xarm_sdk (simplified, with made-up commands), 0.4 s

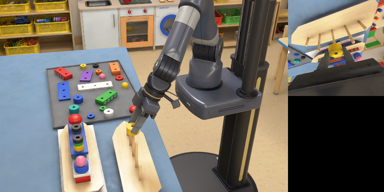R 494 309 174, 47 -6 -88, 15 99 1, 42. Base. Camera 794 1232 865, -29 -81 -51, -94 34 0
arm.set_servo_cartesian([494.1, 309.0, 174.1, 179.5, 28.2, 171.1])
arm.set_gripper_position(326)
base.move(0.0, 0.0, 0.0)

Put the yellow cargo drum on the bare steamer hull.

arm.set_servo_cartesian([494.6, 309.3, 130.9, 179.5, 28.2, 171.1])
arm.set_gripper_position(251)
base.move(-0.1, 0.1, 0.0)
